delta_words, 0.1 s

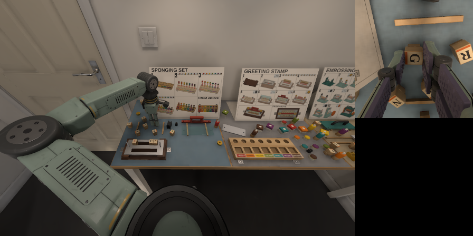R -126 498 462, 0 100 1, -7 1 -100, 23. Base. Head 0 46. Camera 539, 0 72 70, 100 0 0

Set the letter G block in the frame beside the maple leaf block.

R up 21 close 5
